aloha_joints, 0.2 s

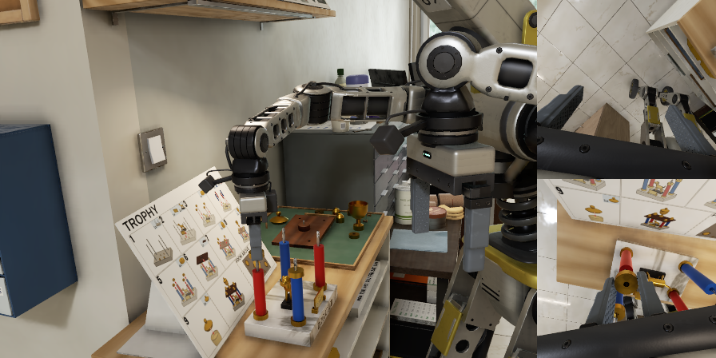R joints 95 7 -102 63 100 -83 62, 525 -12 172, 0 0 -100, -11 -99 0, 29. L joints 139 77 -119 117 -72 102 -140, 342 344 305, 0 0 -100, 0 -100 0, 110. Torso joints 437. Base. Camera 629 843 535, -15 -96 -25, -98 17 -6
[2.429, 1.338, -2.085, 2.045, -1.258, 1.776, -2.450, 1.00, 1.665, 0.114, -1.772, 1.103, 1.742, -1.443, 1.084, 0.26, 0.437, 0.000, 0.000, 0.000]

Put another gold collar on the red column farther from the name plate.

[2.429, 1.338, -2.085, 2.046, -1.258, 1.776, -2.450, 1.00, 1.640, 0.109, -1.805, 1.100, 1.737, -1.399, 1.084, 0.20, 0.437, 0.000, 0.000, 0.000]
